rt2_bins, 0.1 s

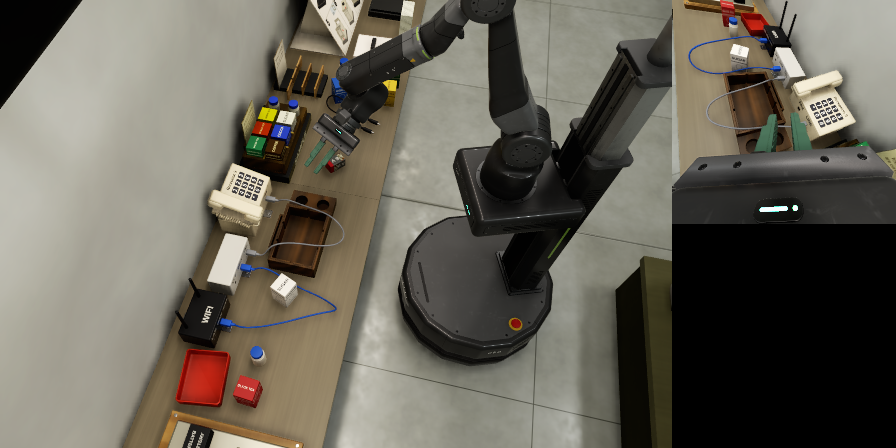R 588 -5 176, 66 48 -57, 73 -58 36, 18. Base. Camera 627 832 1253, -6 -52 -85, -99 11 0

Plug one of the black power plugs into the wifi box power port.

0 123 118 127 122 130 141 214 128 128 128
